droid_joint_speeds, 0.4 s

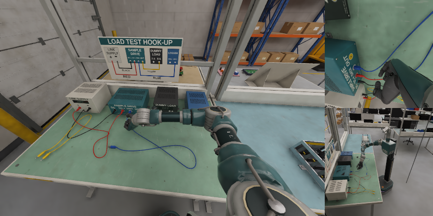R joints 66 40 -83 100 -138 46 48, 650 -30 98, 88 46 -13, -15 1 -99, 6, tips 18 32 106, 18 62 108, 6 44 74, -10 40 66, -21 39 60. Torso joints 728. Base. Head -25 42. Camera 130 -39 606, 67 -31 -67, -42 -91 0

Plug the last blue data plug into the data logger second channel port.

[0.37, -0.14, -0.24, -0.15, 0.68, 0.40, -0.79, 0.93, 0.000, 0.000, 0.000, 0.002, 0.003, -0.001, 0.000, 0.000, 0.000, 0.000, 0.000, 0.000, 0.000, 0.000, 0.000, 0.000, 0.000, 0.000, 0.000, 0.00, 0.00]
